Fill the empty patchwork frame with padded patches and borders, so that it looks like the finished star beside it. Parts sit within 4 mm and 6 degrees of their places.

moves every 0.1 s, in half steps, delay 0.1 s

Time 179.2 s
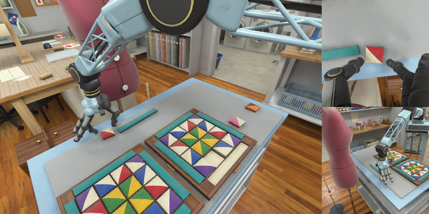C537 R425627388500600500413500451063t500455676i530623659m500542678r470622659e506501329

hold
hold
hold
hold
R500516502
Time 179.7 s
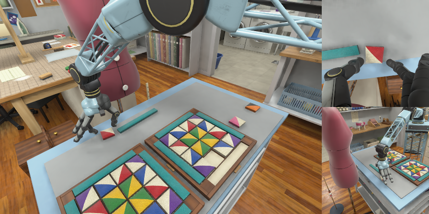C537 R425628388500600500413500451063t500455676i530623659m500542678r470622659e506501329

R503530503
R503530503
R500516502
R500506498
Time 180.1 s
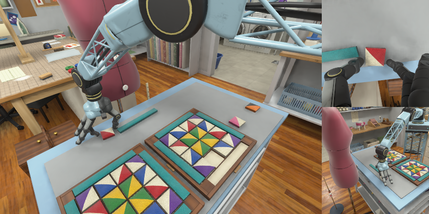C537 R425632389500600500413500451063t500455676i530623659m500542678r470622659e506504330

hold
hold
hold
R500498500t500502500i500502498m500498500r500503498
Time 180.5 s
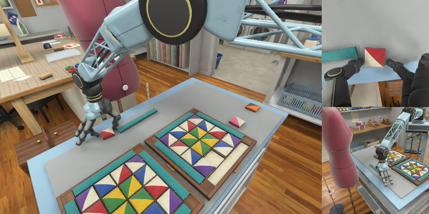C537 R425633388500600500413500451063t500455676i530623659m500542678r470622659e506505330

Rt500505500m500494500
Rt500509500m500491500
Rt500511500m500489500
R500502500t500512500m500489500
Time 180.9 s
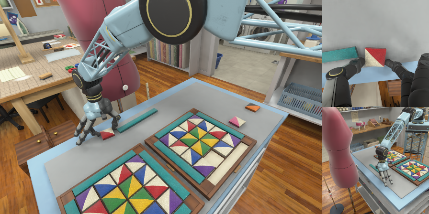C537 R425633388500600500413500451053t500460676i530622660m500537679r470624657e506505330

R500500500t500502499i500502498m500495498r500499501
R500490500i500499501r500494505
R502476500500502500500i500498502r500493506
R508462498500504500500i500497502m500495499r500492506
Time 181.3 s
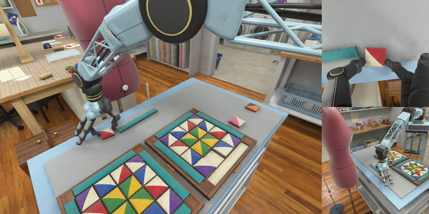C537 R425632389500600500413500451052t500460676i530620661m500536678r470621660e506504330

R517458494500508500500t500503499i500497502r500492506
R540462486498514500500
R561466479499520502500i500495504r500496503
R580472473499526502500i500494504r500497502
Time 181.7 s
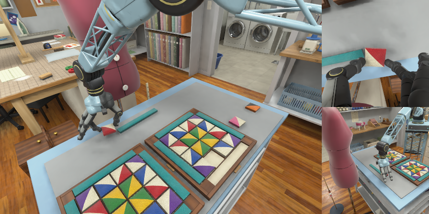C537 R431624387499600500409499458052t500460676i530617663m500536678r470613666e507493328

R591480466499530502500e523404474
R596488465499530502500e525412476
R598492464499530502500e528420481
R599496466499530502500e530430489
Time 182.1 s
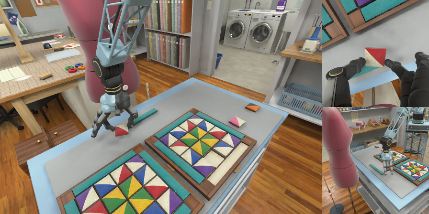C537 R450620379496600500402496479052t500460676i530611667m500536678r470611667e512472323

R597498467499530502500e531438493
R596500465499530502500e532444495
R596500465499530502500e533448498
R596500465499530502500e536450504
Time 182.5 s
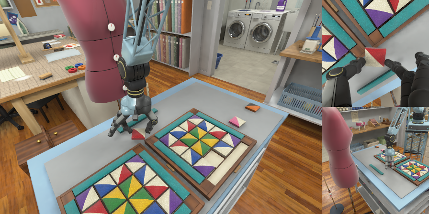C537 R471620372492600501400492501052t500460676i530611667m500536678r470611667e519458322

R597500467499528502500e539452509
R599500466499528502500e541456515
R598500464500530502500
R596500465501530504500
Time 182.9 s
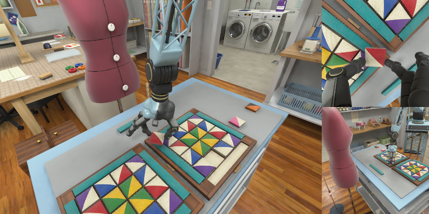C537 R491620364490599502403489523052t500460676i530611667m500536678r470611667e528447324

R597500467501530504500
R593500469500528502500
R587500469500526502500
R587500467500526502500
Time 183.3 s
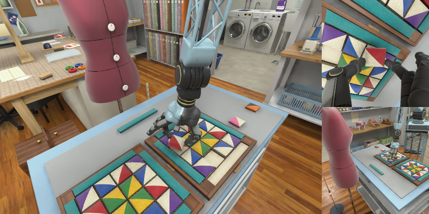C537 R511620357488599506411486543052t500460676i530611667m500536678r470611667e541440333

R591500468500528502500e570490561
R591500468500528502500e568496560
R590502464501528504500e568502562
R583504468501528504500e561510559
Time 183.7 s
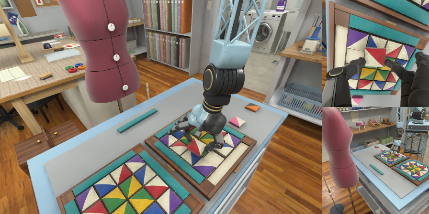C537 R530620350487599510422484560052t500460676i530611667m500536678r470611667e556438347

R570508475500526502500
R551512482500520502500
R532512486500514500500
R517510494500508500500
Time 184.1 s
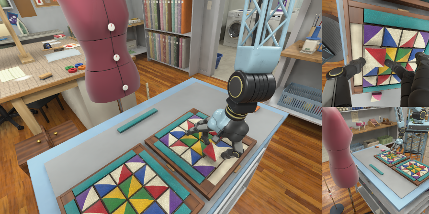C537 R543622345487598514433481572052t500460676i530611667m500536678r470611668e567441358

R507506496500504500500
hold
hold
R500502500
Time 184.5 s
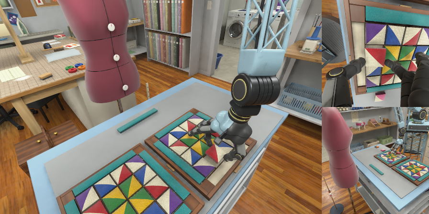C537 R545623344487598514436481574052t500460676i530611667m500536678r470611668e568443361

hold
hold
hold
R500508502500502500500
R499516502498502500500
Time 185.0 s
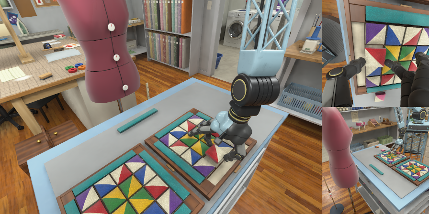C537 R545623344487598514435481574052t500460676i530611667m500536678r470611668e568443361

R500522502
R500522500
R500516500500500502500
R500510500
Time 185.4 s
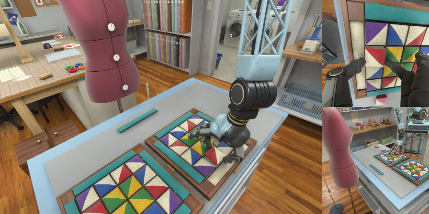C537 R545627344487598513436482575052t500460676i530611667m500536678r470611668e567448364

hold
R500502500
hold
hold
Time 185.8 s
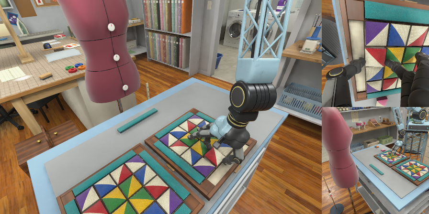C537 R545628344487598513436481575052t500460676i530611667m500536678r470611668e567450366

R500502500t500502500i500499501m500497500
Rt500501500i500499500m500499500
Rt500499500i500500499m500500499
Ri500501499m500501500
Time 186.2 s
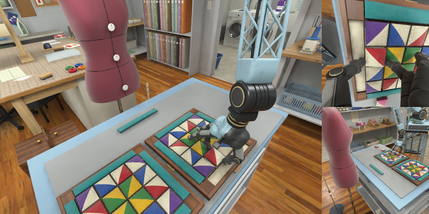C537 R545628345487598513436481575053t500461676i530610668m500537678r470611668e567450366

Rt500498500
R500498500t500498500m500501500
R500486500t500495500m500503500
R498474500t500495500m500504500
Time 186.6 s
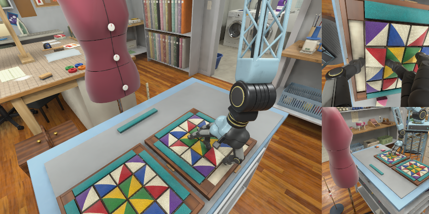C537 R545628345487598513436481575056t500459676i530612667m500538678r470611668e567450366

R493464504t500497500i500505497r500506496
R486462510500500498500i500508494r500510493
R469472524i500509493r500511492e487460454
R451486536497500497500i500508494r500508494e469474456
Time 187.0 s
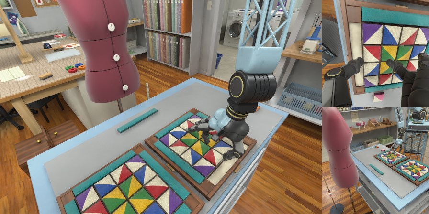C537 R543621346487598513436482575062t500456675i530617663m500541678r470618663e568441359

R439496547r500504496
R432500551497500497500i500503498r500502498
R435500548497498497500r500503497
R439498545497498497500
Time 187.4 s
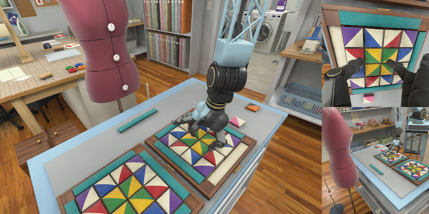C537 R530620356489599511436485575062t500456675i530624657m500542678r470621660e559438350

R443500544r500505496
R441500545500500498500i500501499
R437500548500500498500r500503497
R432498551499500496500e433526444
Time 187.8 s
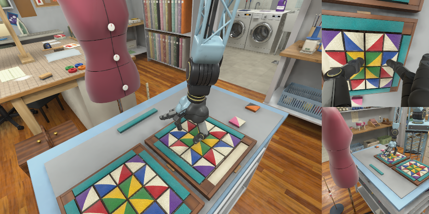C537 R517620366491599508435488575062t500456675i530624658m500542678r470625657e544439337

R427498556497500497500e435536452
R422500560497500497500
R418500561497498497500
R418500563
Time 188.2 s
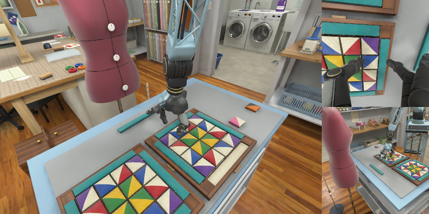C537 R502620378494600506435492575062t500456675i530623658m500542678r470625656e530447326

R420502562500500498500
R420506562498500499500
R418510561497500497500
R421514564497500497500
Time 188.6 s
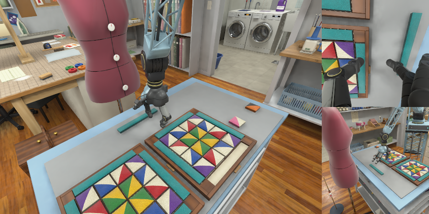C537 R485621391496600503434495575062t500456675i530623658m500542678r470625656e520459325

R422516560
R427518556498498499500e474578521
R435520548
R450522539500500498500
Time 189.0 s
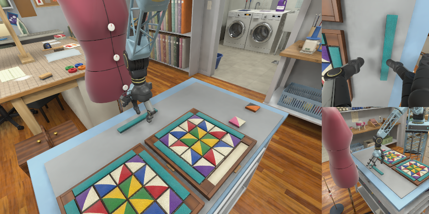C537 R469624404499600500433499574062t500456675i530623658m500542678r470625656e513475328

R469516526500500500500
R483510514
R491506506500500502500
R495504503
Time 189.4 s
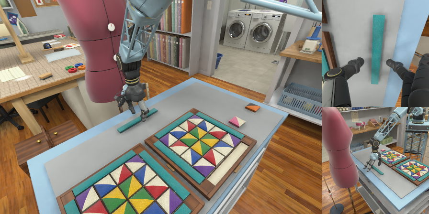C537 R462627409500600500433500574062t500456675i530623658m500542678r470625656e511486332

hold
hold
hold
hold
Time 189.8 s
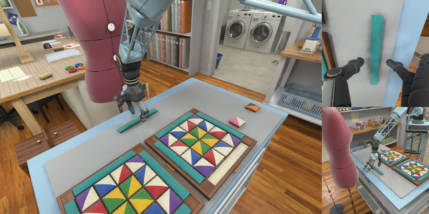C537 R462628409500600500433500574062t500456675i530623658m500542678r470625656e511487332

hold
R502508500t500502500m500497500
R500516502t500506500m500494500
R500522502t500509500m500491500
R500522500t500511500m500489500
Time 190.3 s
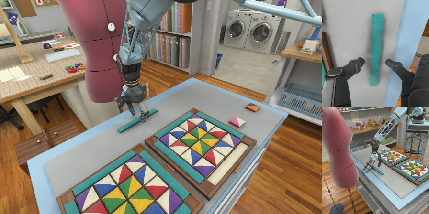C537 R462630409500600500433500574056t500459676i530623658m500538678r470625656e511488333

R501518498t500511500m500488500
R500512500t500512500m500488500
Rt500511500m500489500
Rt500511500m500494500
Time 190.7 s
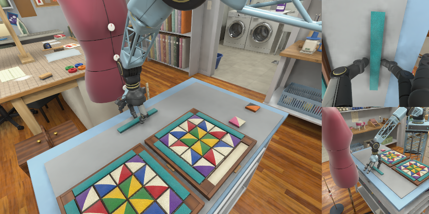C537 R462633409500600500433500574030t500471676i530623658m500525678r470625656e510491334

Rt500499500m500498499
Rt500501499i500499500m500494498r500496504
R500488500i500497503r500493506
R501474498t500504499i500496503m500493498r500493506
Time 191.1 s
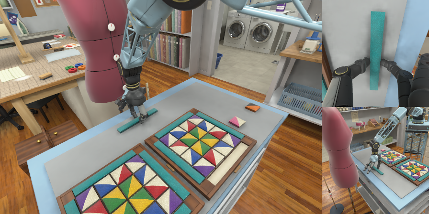C537 R462633409500600500433500574027t500473676i530621660m500523678r470624658e510491334

R507462494i500498502r500495504
R516460488r500495504
R533462476i500496503r500495504
R552468461500500502500i500498502
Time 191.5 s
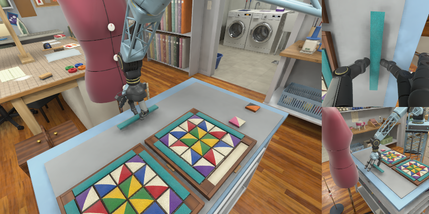C537 R464626408500600500433500575026t500473676i530618663m500523678r470616664e512484332

R568474449502500501500e517422467
R579480442502500501500i500498501e519424467
R582488437i500499500e525428474
R584492439502500500500i500499501
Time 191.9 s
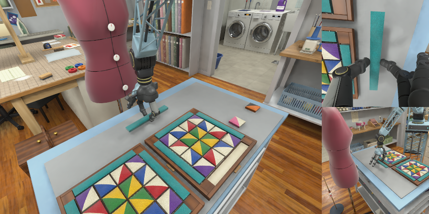C537 R479621396498600502433497574026t500473676i530615665m500523678r470614666e515468326

R584496439502502501500i500496502
R584498439
R584500439500500500500i500499501
R584500439502500500500i500499500
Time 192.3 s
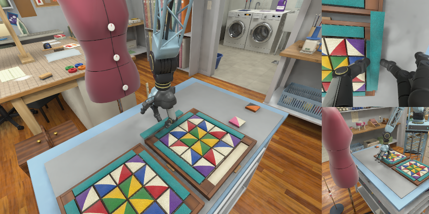C537 R497620383496600504434494575026t500473676i530610668m500523678r470614666e523454324

R584500439502500501500
R584500437i500499500
R584500439500500502500i500501500
R582500439500502502500
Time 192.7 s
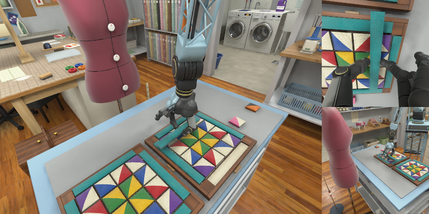C537 R514620370495600506434492575026t500473676i530610667m500523678r470614666e534444328

R577498445
R572500448500500500500
R571502446502500500500
R577500443502500501500e567492556
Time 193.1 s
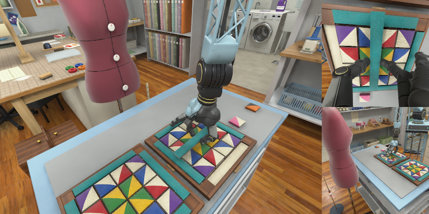C537 R530620358494599508434490575026t500473676i530611668m500523678r470614666e548437339

R581500442e567496556
R580500440500502502500e562504555
R573504445500502502500e549512552
R554510460e531518542
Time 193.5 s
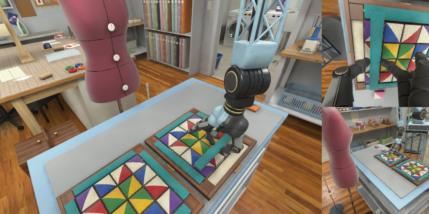C537 R547620345492599510435488575026t500473676i530611668m500523678r470613666e562437350

R526510479e512514524
R507504494e501506506
Re500498498
hold
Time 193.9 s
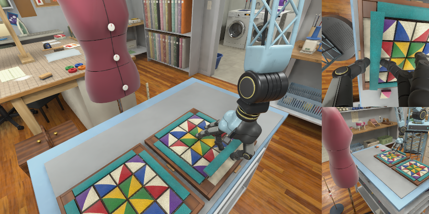C537 R552621341492599510435487575026t500473676i530611668m500523678r470613666e566439356

hold
R500502500
Re496504509
Re494504516
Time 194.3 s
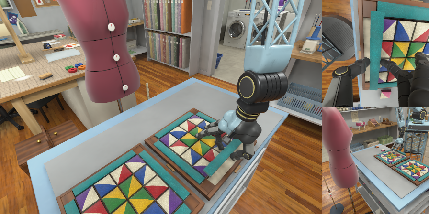C537 R552621341492599509435488575026t500473676i530611668m500523678r470613666e566439356

Re491504523
R500502500e490508529
Re489508531
Re489510533
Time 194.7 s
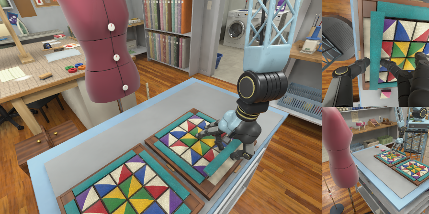C537 R552621341492599509435488575026t500473676i530611668m500523678r470613666e564440360

Re489510533
Re491508531
Re492508527
Re493506522
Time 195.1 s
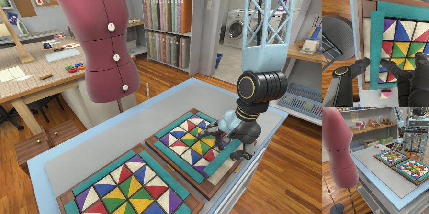C537 R552622341492599509435488575026t500473676i530611668m500523678r470613666e562442367

R500498500e494504520
Re497502515
R502498500
hold
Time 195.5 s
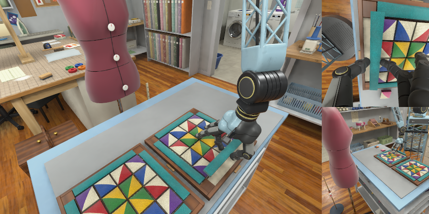C537 R552621341492599509435488575026t500473676i530611668m500523678r470613666e561443371

hold
hold
hold
R507502494
R514506489500500502500
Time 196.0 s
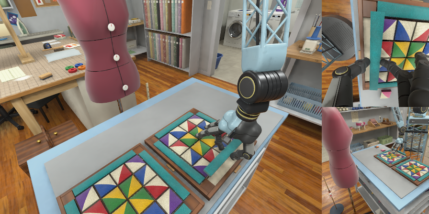C537 R552621341492599509435488575026t500473676i530611668m500523678r470613666e561443371

R517508486502500501500
R515508486502500501500
R510506489
R507504494
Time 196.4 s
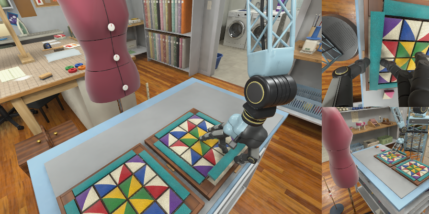C537 R555623338491599511435486575026t500473676i530611668m500523678r470613666e562447374

R506502499
hold
hold
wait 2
R500506502
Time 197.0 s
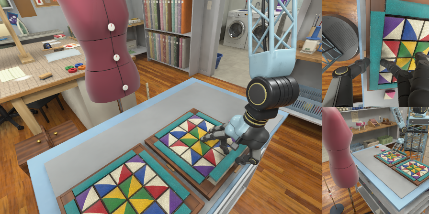C537 R556623338491599511435486575026t500473676i530611668m500523678r470613666e562448375

R502512501500500502500
R502516501
R500514502
R500512500
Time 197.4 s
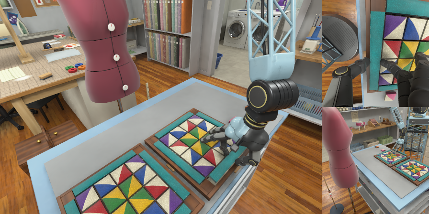C537 R556626338490599511435485575026t500473676i530611668m500523678r470613666e563451377

R500508500
hold
hold
hold
R500500498t500503499m500496499
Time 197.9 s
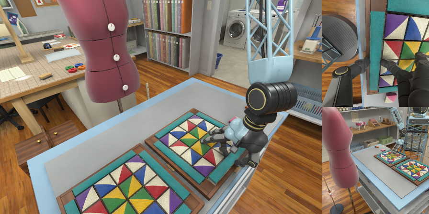C537 R556628338490599511435485575026t500473676i530611668m500523678r470613666e563453378

R500502500t500501500m500499500
Rt500499500m500501500
hold
R500500500t500499500m500501500
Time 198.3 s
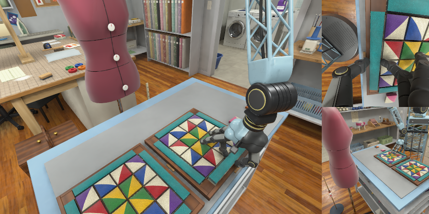C537 R556628338490599511435485575028t500473676i530611668m500524679r470613666e563454378

R500496500t500498500m500501500
R500484500t500496500m500504500
R498472500t500493500i500504497m500508500r500504497
R496464501t500491500i500509493m500510500r500507494
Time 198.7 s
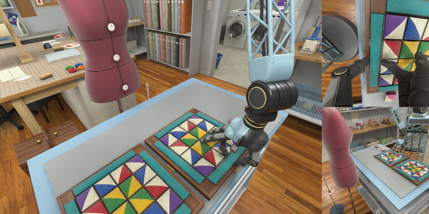C537 R556626339490599511435485575033t500470676i530611668m500526679r470614666e563452377

R493460504500500498500t500490500i500511492m500511500r500508493
R484448512t500491500i500509493m500509500r500507494
R476438520497500497500i500506495r500505496e505410445
R469428526495500497500r500503497e509400434
